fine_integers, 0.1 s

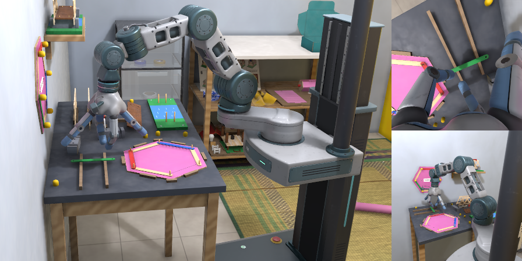R 653 -21 849, 6 0 -100, 21 -98 1, 19, tips 0 -19 158, 124 0 139, 0 19 158, -124 0 138. Camera 903 1321 1442, -34 -86 -38, -93 35 4
65329,-2089,84877,31208,3264,991,1905,0,-1929,15777,12359,0,13855,0,1876,15767,-12380,0,13835

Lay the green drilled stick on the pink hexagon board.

66077,-2134,84734,31399,1642,595,1894,0,-1976,15794,12396,0,13871,0,1811,15770,-12323,0,13860
